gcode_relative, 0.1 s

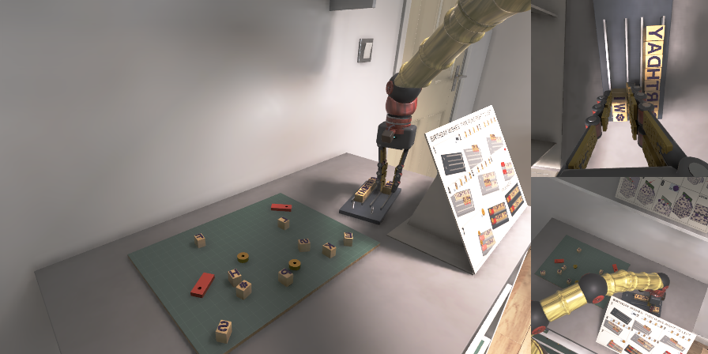R 575 -538 45, 0 0 -100, 100 9 0, 25. Base. Camera 307 345 445, 59 -70 -40, -77 -64 -1

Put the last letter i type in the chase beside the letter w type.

G91 G1 X0.0 Y0.0 Z0.0 A0.0 B0.0 C0.0 S33.6
